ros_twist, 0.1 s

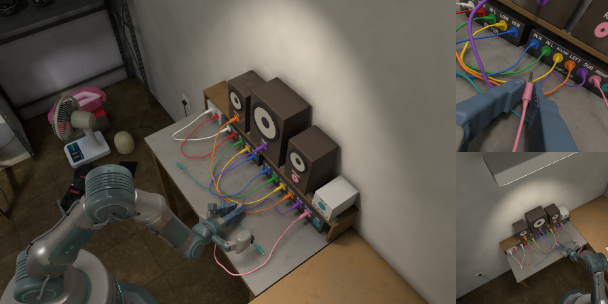R 654 100 28, 81 46 -36, 54 -83 14, 12. Base. Camera 456 -517 1167, 16 60 -78, 95 -30 -3

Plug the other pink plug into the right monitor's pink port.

twist: {linear: {x: 0.035, y: -0.015, z: 0.182}, angular: {x: 0.10, y: 0.14, z: 0.18}}
gripper: {position: 0.000}
cmd_vel: {linear: {x: 0.000, y: 0.000}, angular: {z: 0.00}}
